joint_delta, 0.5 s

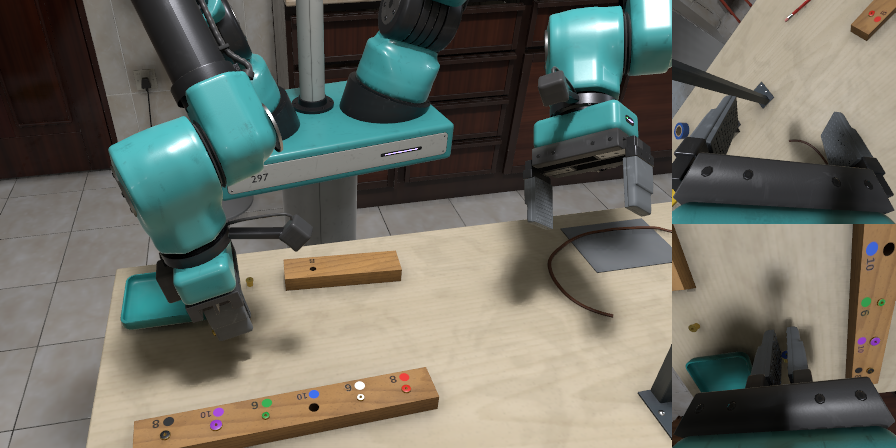R joints 3 35 107 -14 34 104, 609 -297 51, 8 21 -97, 99 -12 6, 11. L joints -6 35 103 136 3 -28, 688 75 159, 69 -34 -64, -71 -45 -54, 94. Camera 1087 -343 514, -77 27 -58, 34 94 -1

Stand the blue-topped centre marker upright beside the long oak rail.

R548513422836527235497
